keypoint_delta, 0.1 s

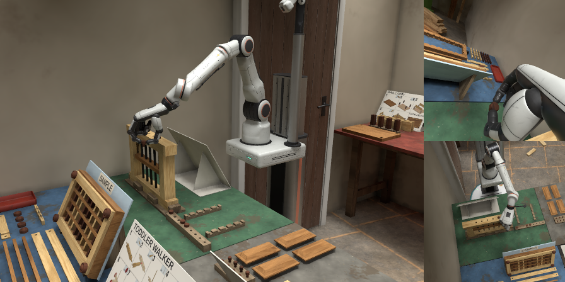R -298 501 1625, -17 98 -5, -99 -17 -1, 7, tips 24 45 155, 25 85 157, 9 62 97, -14 58 87, -30 57 79. Base. Camera 1595, 0 29 96, 100 0 0

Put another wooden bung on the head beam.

R491486546504501505513504508t500501499i500498499m500500501r500500500l500500500 B500500500
